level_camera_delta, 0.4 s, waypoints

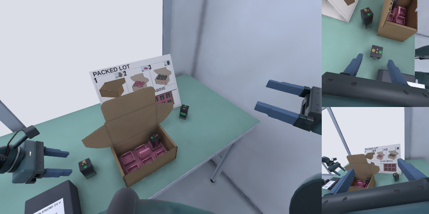R 265 215 286, -76 7 64, 64 -1 77, 110. L -314 453 229, 52 79 32, 54 -1 -84, 64. Base. Camera 571, 0 67 75, 100 0 0

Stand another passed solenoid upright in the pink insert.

R500500500 L541559522500501500500
